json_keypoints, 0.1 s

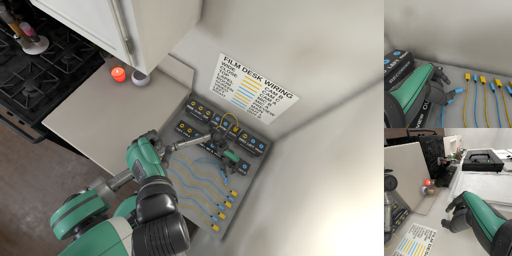R 407 134 582, 70 24 -67, -32 95 1, 10, tips 15 29 125, 15 65 125, 6 44 74, -10 40 66, -21 39 60. L 654 -45 45, -48 -46 -74, -70 72 0, 9, tips 15 -30 124, 15 -64 126, 7 -43 74, -10 -40 66, -21 -39 59. Base. Camera 355 17 1028, 29 22 -93, 77 -63 8
{"right": {"points": [322.5, 105.1, 662.8, 411.5, 120.3, 582.3, 401.8, 148.6, 582.6], "thumb": [14.7, 29.4, 124.7], "index": [15.2, 64.6, 125.4], "middle": [6.3, 44.0, 74.2], "ring": [-9.7, 40.2, 65.8], "little": [-21.3, 39.4, 59.7]}, "left": {"points": [712.0, 11.1, 134.6, 644.1, -34.2, 45.5, 664.3, -55.0, 45.4], "thumb": [15.0, -29.7, 124.2], "index": [15.3, -64.3, 125.7], "middle": [6.5, -43.1, 73.9], "ring": [-10.0, -40.5, 66.0], "little": [-21.1, -39.5, 59.2]}, "base": [0.0, 0.0, 0.000]}

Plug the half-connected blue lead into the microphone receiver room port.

{"right": {"points": [322.6, 104.8, 663.0, 411.6, 120.1, 582.5, 402.0, 148.2, 582.8], "index": [14.3, 64.2, 125.3], "middle": [6.3, 43.6, 73.4], "ring": [-9.8, 40.5, 65.6], "little": [-21.1, 39.5, 59.7]}, "left": {"points": [699.3, 0.2, 142.4, 637.4, -39.1, 46.1, 660.0, -61.1, 45.8], "thumb": [15.0, -27.7, 124.2], "index": [15.4, -64.5, 124.9], "middle": [6.4, -43.5, 74.7], "ring": [-10.0, -40.7, 66.0], "little": [-21.6, -39.6, 58.7]}}
